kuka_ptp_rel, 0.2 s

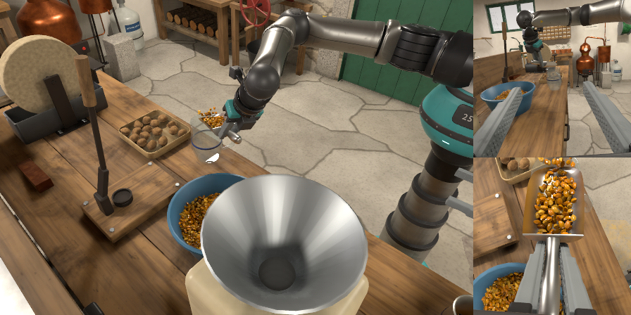R joints 102 67 -103 97 -111 104 144, 397 -445 194, -4 -50 -86, -89 41 -19, 17. L joints -13 18 14 133 -69 79 -57, 259 48 240, 13 -99 7, -99 -13 1, 80. Torso joints 285. Camera 872 42 723, -54 -52 -67, -68 73 -1

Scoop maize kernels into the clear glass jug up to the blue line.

R: PTP_REL {A1 0.89, A2 1.44, A3 2.77, A4 -4.99, A5 4.26, A6 -1.99, A7 -2.17}
R: GRIP(0.0)
L: PTP_REL {A1 -0.03, A2 -0.01, A3 -0.01, A4 0.06, A5 -0.03, A6 -0.01, A7 0.01}
